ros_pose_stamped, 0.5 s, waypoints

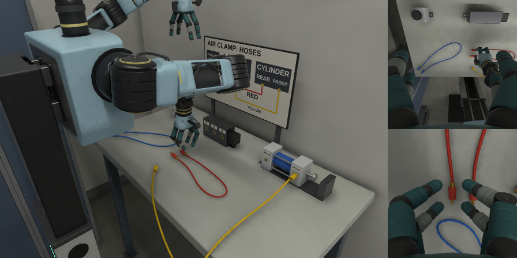R 389 33 63, 0 0 -100, -100 3 0, 25, tips 18 -21 131, 19 21 131, -19 21 131, -19 -21 131. L 535 196 446, 0 0 -100, 0 -100 0, 112, tips 19 66 131, 19 -66 131, -19 -66 131, -19 66 131. Base. Camera -168 -715 645, 55 68 -48, 77 -64 -3
right_pose: {position: {x: 0.3895, y: 0.0328, z: 0.0629}, orientation: {x: 0.696, y: -0.718, z: 0.000, w: 0.003}}
right_gripper: {position: 0.0252}
right_thumb: {thumb_x: 0.0183, thumb_y: -0.0207, thumb_z: 0.1311}
right_index: {index_x: 0.0186, index_y: 0.0207, index_z: 0.1310}
right_middle: {middle_x: -0.0186, middle_y: 0.0208, middle_z: 0.1310}
right_ring: {ring_x: -0.0186, ring_y: -0.0211, ring_z: 0.1309}
left_pose: {position: {x: 0.5347, y: 0.1964, z: 0.4458}, orientation: {x: 1.000, y: 0.000, z: -0.001, w: 0.000}}
left_gripper: {position: 0.1117}
left_thumb: {thumb_x: 0.0186, thumb_y: 0.0661, thumb_z: 0.1310}
left_index: {index_x: 0.0186, index_y: -0.0661, index_z: 0.1310}
left_middle: {middle_x: -0.0186, middle_y: -0.0662, middle_z: 0.1310}
left_ring: {ring_x: -0.0186, ring_y: 0.0661, ring_z: 0.1310}
base: {forward: 0.0000, left: 0.0000, turn_left: 0.000}

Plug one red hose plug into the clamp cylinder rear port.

right_pose: {position: {x: 0.3894, y: 0.0324, z: 0.0147}, orientation: {x: 0.696, y: -0.718, z: 0.001, w: 0.002}}
right_gripper: {position: 0.0130}
right_thumb: {thumb_x: 0.0183, thumb_y: -0.0136, thumb_z: 0.1311}
right_index: {index_x: 0.0186, index_y: 0.0138, index_z: 0.1310}
right_middle: {middle_x: -0.0186, middle_y: 0.0141, middle_z: 0.1310}
right_ring: {ring_x: -0.0186, ring_y: -0.0146, ring_z: 0.1309}
left_pose: {position: {x: 0.5347, y: 0.1963, z: 0.4458}, orientation: {x: 1.000, y: 0.000, z: -0.001, w: 0.000}}
base: {forward: 0.0006, left: -0.0004, turn_left: 0.000}
